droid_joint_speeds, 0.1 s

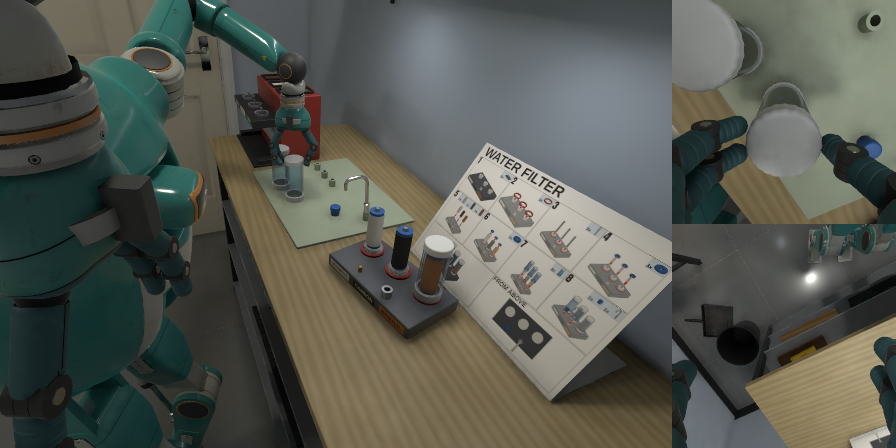R joints 102 109 -51 132 129 -104 -35, 260 -320 350, 0 0 -100, 0 100 0, 126, tips 0 -75 146, 12 74 147, -12 74 147. L joints 85 124 -93 128 -81 65 14, 269 476 131, 1 0 -100, 100 -9 1, 53, tips 0 35 146, 12 -35 147, -12 -35 147. Torso joints 466. Base. Camera 398 -478 571, -1 83 -56, 100 4 5

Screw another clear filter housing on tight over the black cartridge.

[0.00, 0.00, 0.00, 0.00, 0.00, 0.00, 0.00, 0.00, 0.000, 0.000, 0.000, 0.000, 0.000, 0.000, 0.000, 0.000, 0.000, 0.00, 0.00, 0.00, 0.00, 0.00, 0.00, 0.00, 0.65, 0.000, -0.016, 0.000, 0.000, 0.015, 0.000, 0.000, 0.015, 0.000, 0.000, 0.000, 0.000, 0.00]
